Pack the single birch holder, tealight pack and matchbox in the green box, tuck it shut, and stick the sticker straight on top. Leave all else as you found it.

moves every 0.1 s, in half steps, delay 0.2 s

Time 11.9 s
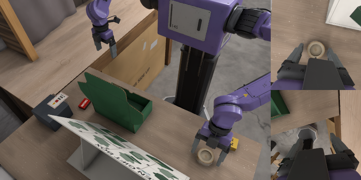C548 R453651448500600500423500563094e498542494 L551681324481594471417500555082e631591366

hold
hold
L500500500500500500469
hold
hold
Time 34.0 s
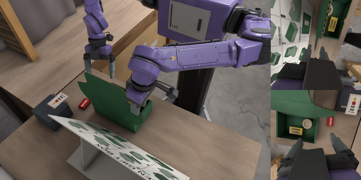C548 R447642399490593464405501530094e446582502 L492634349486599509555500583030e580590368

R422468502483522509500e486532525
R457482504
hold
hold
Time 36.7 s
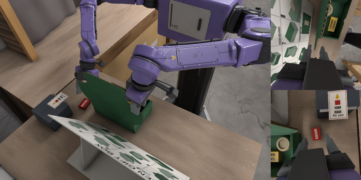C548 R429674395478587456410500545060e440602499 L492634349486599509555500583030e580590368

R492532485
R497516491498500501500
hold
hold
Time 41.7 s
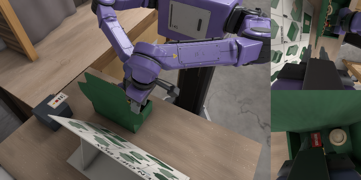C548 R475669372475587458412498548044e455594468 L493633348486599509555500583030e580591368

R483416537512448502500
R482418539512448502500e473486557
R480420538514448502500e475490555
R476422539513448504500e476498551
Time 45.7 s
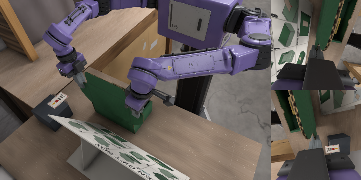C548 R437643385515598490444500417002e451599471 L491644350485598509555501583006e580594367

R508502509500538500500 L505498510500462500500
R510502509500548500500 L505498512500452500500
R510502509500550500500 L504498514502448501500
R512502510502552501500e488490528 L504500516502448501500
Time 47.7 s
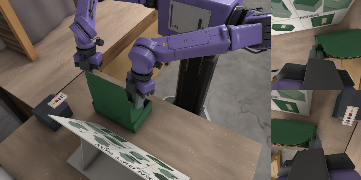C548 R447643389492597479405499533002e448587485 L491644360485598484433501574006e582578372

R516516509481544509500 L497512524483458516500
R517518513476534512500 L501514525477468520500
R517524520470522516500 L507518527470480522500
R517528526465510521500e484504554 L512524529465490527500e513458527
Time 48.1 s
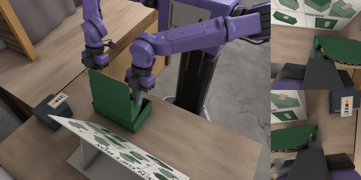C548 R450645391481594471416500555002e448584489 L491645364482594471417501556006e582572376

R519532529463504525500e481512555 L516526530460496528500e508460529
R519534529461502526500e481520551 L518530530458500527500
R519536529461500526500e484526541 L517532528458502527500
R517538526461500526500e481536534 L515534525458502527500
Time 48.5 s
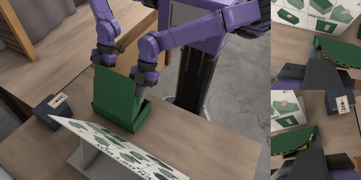C548 R453649394467581452419501558002e445585498 L493649368470582452414499552006e583566381

R516540524461500526500e483542522 L514536523458502529500
R515542521461500526500 L513538520458500529500
R512542516461500526500 L511540520458500529500
R511542514461500526500 L509540517458500529500e423540519
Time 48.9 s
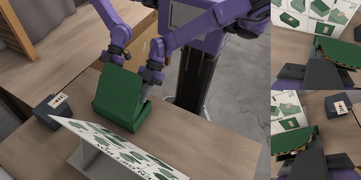C548 R455654398457565437418502558002e442591503 L495654371460566436415499552006e576563388

R507536511466500521500 L506536514465502525500e448572472
R506526508477500514500 L503524509476502516500e473566457
L501512504489500509515
hold
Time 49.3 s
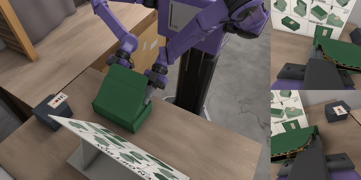C548 R457660400449542425418503557002e440600503 L497660374451543424415497553005e567570387

R500502500
L500500500500500500500
L509494511e510504488
L525482537e528520462
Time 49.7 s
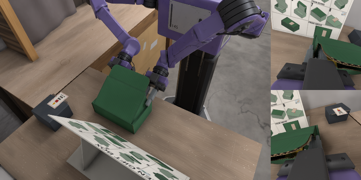C548 R457661400449540424418503557002e440601502 L497661374450540423415497553020e566573386

L539466564502502499500e540528451
L547450587507508498500e547508462
L541438600512516493500e551480482
L526426608517526491500e559462492
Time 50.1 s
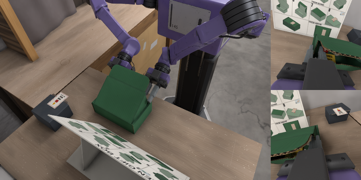C548 R457661400449540424418503557002e440601502 L502657382450542425416497554020e571575380

L503418607522532488500e565464492
L477412599525536487500e564474488
L451408588527538485500e553488484
L424408571529538486500e537504482
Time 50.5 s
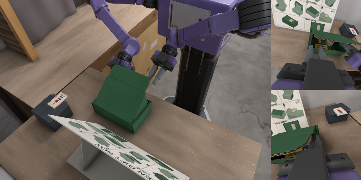C548 R457661400449540424418503557002e440601502 L505646397443551436423495564020e581570378

L404412550529538486500e517520478
L389422529529538486500e499536475
L379436508529538486500e483550474
L373452485529540488500e470560474
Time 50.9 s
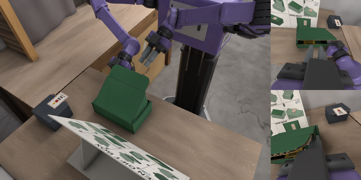C548 R457661400449540424418503557002e440601502 L494633408437565456437490577020e585572375

L373470464531540488500e461572476
L379490445531540488500e456580479
L387512431531538488540e453590482
L401530418528538490540e450596487
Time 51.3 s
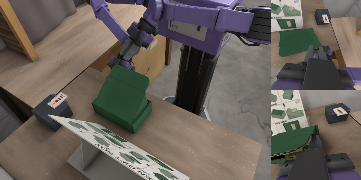C548 R457661400449540424418503557002e440601502 L472625405437576484454481587020e579582372

L416548412528538490540e447600495
L432564407529538488520e444600504
L448580407529538488500
L464594412529538488500
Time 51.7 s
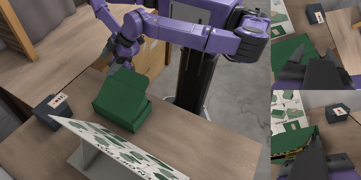C548 R457661400449540424418503557002e440601502 L459630394441581506469471591080e571597371

L481604425528534490500
L498610449523528492500
L509598471516518494500e481560515
L510566488e494540505
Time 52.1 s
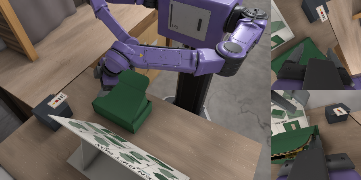C548 R457661400449540424418503557002e440601502 L453646380452582532486457589080e562610375

L506532495502504499500e501524502
L502510499e500510500
Le498500499
hold
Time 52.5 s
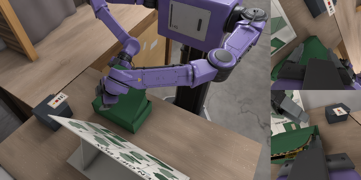C548 R457661400449540424418503557002e440601502 L454654378455581537489454588080e561615376

hold
hold
L503512503498500501500
L506524508
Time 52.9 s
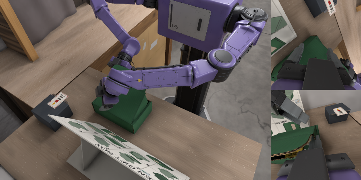C548 R457661400449540424418503557002e440601502 L454655378455581537490454588080e561615376

L508532509
L508530509
hold
R500502500501500498518
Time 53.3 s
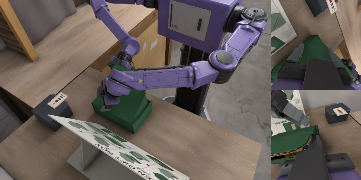C548 R457661400449540424418503557002e440601502 L455658379454582536490455589080e563616374

hold
hold
hold
R503496503
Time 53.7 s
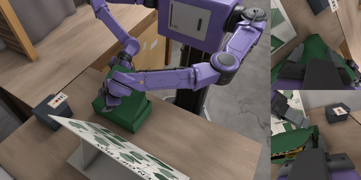C548 R457661401449540424418503557020e440601502 L455659380454581535490456589080e564617374

R519484527
R533472551501500498500
R537472559502498486500
R529480548504494472500
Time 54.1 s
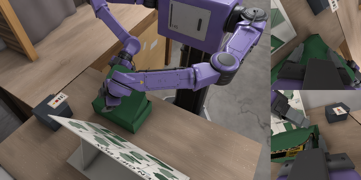C548 R460658405449541424418504557020e440600505 L455659379454581536490456589080e564617374

R519490533504490459500
R512496522504488451500
R507498519505488449500
R504498516503488449500
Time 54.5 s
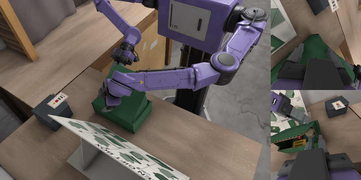C548 R463657411460551423418517554020e440599517 L456659380454581536490456589080e564617374

R502496515503488449500
R500496515503486449500
R498496512505486449500
R497494511505486449500
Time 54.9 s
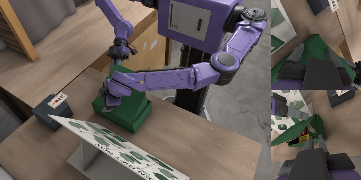C548 R464657413481561423422539549020e443601531 L456659380454581536490456589080e564617374

R497494510503488447500
R495492509503488447500
R495490509503488449500
R494490507503488449514
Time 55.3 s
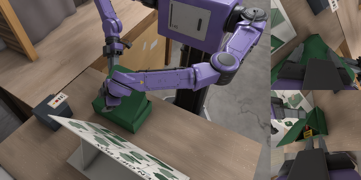C548 R463656415505564424433559545020e445603538 L456659380454581536490456589080e564617374

R494488507503488449500
R494488505503488449500
R494486505503486449500
R497484503503486449500
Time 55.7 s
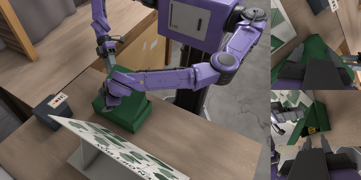C548 R462655417527561426449575543034e446605540 L456659380454581536490456589080e564617374

R495482503503486447500
R496480501503488447500
R494480498503488447500
R496478499503488449500
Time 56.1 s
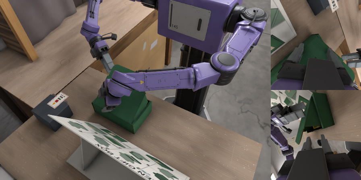C548 R461652417549552430469585542034e445605537 L456659380454581536490456589080e564617374

R495478496503488449500
R495476496503488449500
R495476494505488447500
R495476494505488447500e487514454
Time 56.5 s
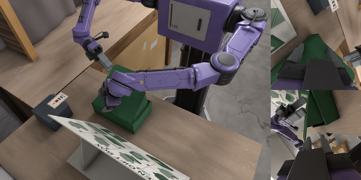C548 R460649417566537434491590542034e443606532 L456659380454581536490456589080e564617374

R496476493505488449500e487518452
R496476493503488449500
R497474491503488449500
R495474490502488451500
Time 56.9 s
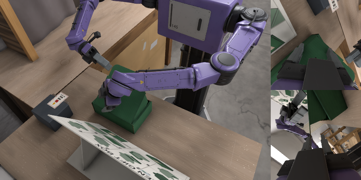C548 R460645416578518440514589544034e441608525 L456659380454582536490456589080e564616374

R497478491502492465500
R497488495
hold
hold
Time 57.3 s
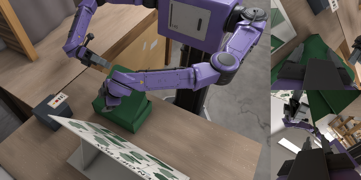C548 R459641415583501444530583547034e440610519 L456659380454582536490456589080e564616374

hold
R523502486
R547504474
R568506462
R568504460
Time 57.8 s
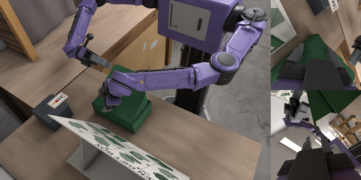C548 R461641414583500444531583547034e440610518 L456659380454582535490456589080e564616374

R549502469
hold
R509500492
R502500499
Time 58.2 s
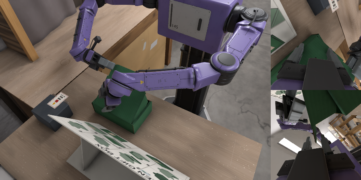C548 R470642408583500444531583547034e439610515 L456659380454581536490456589080e564616374

hold
R500500500500500500466
hold
hold
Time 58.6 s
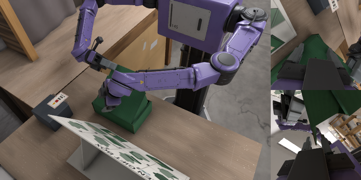C548 R471642408583501444531583547033e439610515 L456659380454581536490456589080e564616374

hold
R500502500498500501500
R501506502487500509500
R503512505474500517500
R503516505463500525500
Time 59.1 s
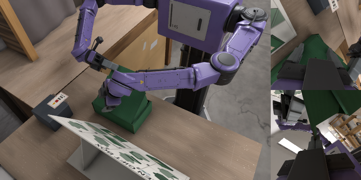C548 R471642408583500444530583546005e439610515 L456659380454582535490456589080e564616374

R503518505458500527500
R503520505456500529500
R503522505456500529500
R501522502456500529500
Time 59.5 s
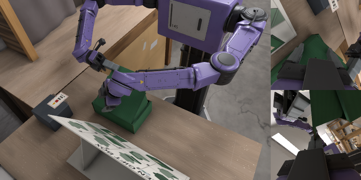C548 R472644409583500444519594529005e439612516 L456659380454582535490456589080e564616374

R500522500455500531500
R499522498455500531500
R499522498455500531500
R497522495457500531500
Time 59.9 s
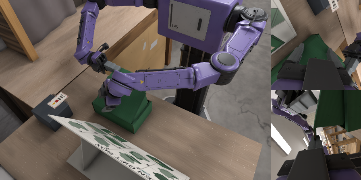C548 R472647410583500444504600505005e439614516 L456659380454582535490456589080e564616374

R497522495457500531500
R496520493457500531500
R495520490455500531500
R495520490455500531500
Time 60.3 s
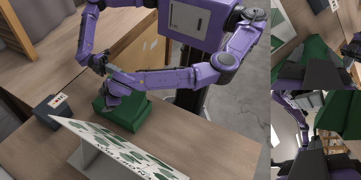C548 R472651409583500444488597481005e439617515 L456659380454582535490456589080e564616374

R493520488455500531500
R493518488457500531500e501520490
R493518488457500531500
R492516485457500531500
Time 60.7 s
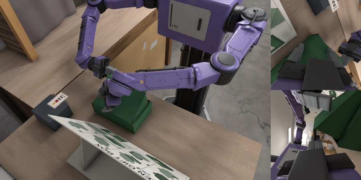C548 R471654408583500444473587458005e440619514 L456659380454582535490456589080e564616374

R492516485455500531500
R493514483455500531500
R492512485458500529500
R495508488469500520500
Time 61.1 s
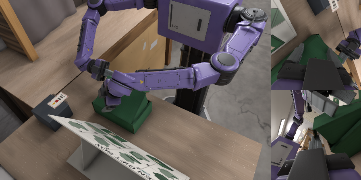C548 R470656407583500444460569440002e440622512 L456659380454582535490456589080e564617374

R498504493484500510500
R502498499507502496500
R507494506525502485500
R508490509536500477500
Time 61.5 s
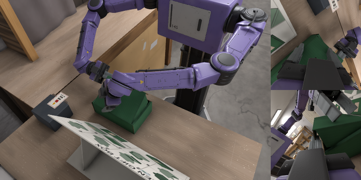C548 R469657405583500444453554430002e440623511 L456659380454582535490456589080e564617374

R507488511542500473524
R507486511544500471500
R508486509544500471500
R506484508544500471500
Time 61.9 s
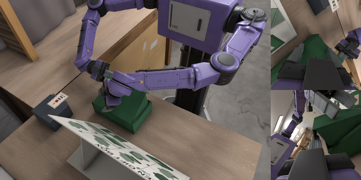C548 R470656407583500444461572442002e440621513 L456659380454582535490456589080e564617374

R506484508544500471500
R505482506544500471500
R502482507542498473500
R487484515537500475500
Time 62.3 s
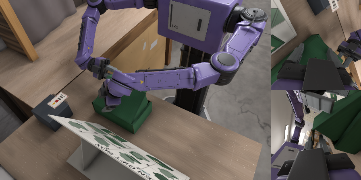C548 R471653408583500444474589462026e439618515 L456659380454582535490456589080e564617374

R472486525531500480500
R448488541523500486500
R435488549519500493500
R448480547525500495500
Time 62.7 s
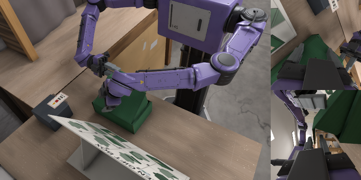C548 R469651411583501444487597481026e440616517 L456659380454582535490456589080e564617374

R476468537535500494474
R502458528546500493500
R517456520548500493500
R543468494537500496500e503482518
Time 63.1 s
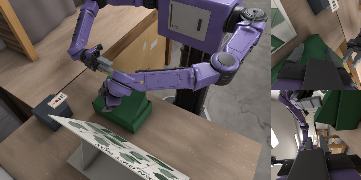C548 R462647418583506444490599496008e440612524 L456659380454582535490456589080e564617374

R570482467
R592494444
R598502437
R575514451
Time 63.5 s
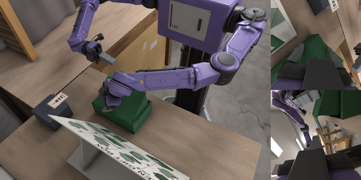C548 R471642416583514446493599515000e440610524 L456659380454582535490456589080e564617374

R548526471
R520534487
R504538493
R495538490
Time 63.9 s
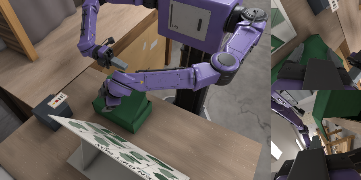C548 R481644409583515446493599516000e440610518 L456659380454582535490456589080e564617374

R492538485
R487536480
R486532477
R483526474
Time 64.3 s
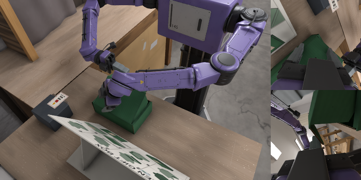C548 R480651408583514446493599515000e439612515 L456659380454582535490456589080e564617374

R481522471
R478518468
R479514466
R483508474
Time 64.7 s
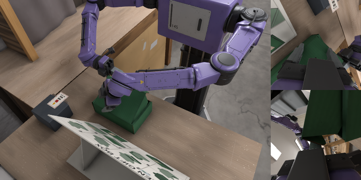C548 R478654404583514446493599515000e439614510 L456659380454582535490456589080e564617374

hold
R496508493 L501508502493502504500
R500518500 L503510505484502510500
R501526502 L504512507477502514500e538508478
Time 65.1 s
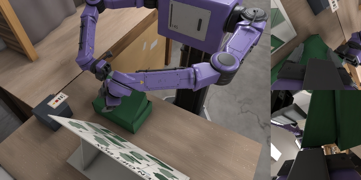C548 R476656401583514446493599516000e439614507 L456659379454581535490455589080e564617374

R501528502 L505514510475500515500
R500520500 L504512507481500513500
hold
R499504498
